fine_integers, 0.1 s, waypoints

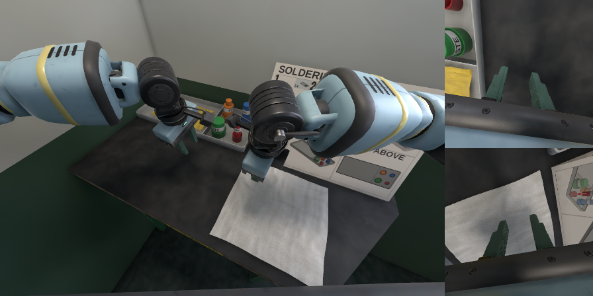R 446 -103 79, 16 -10 -98, 83 -53 19, 36. L 541 88 78, 16 -10 -98, -82 54 -19, 36. Base. Camera 216 -2 431, 66 -2 -75, -3 -100 0
44555,-10295,7939,26045,14335,1450,3628,54089,8818,7840,-14481,26717,-2528,3625,0,0,0

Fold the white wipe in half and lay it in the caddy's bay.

42196,-12440,7695,26381,14158,619,3628,51683,6700,7489,-14503,27019,-2123,3625,-96,-9,-1
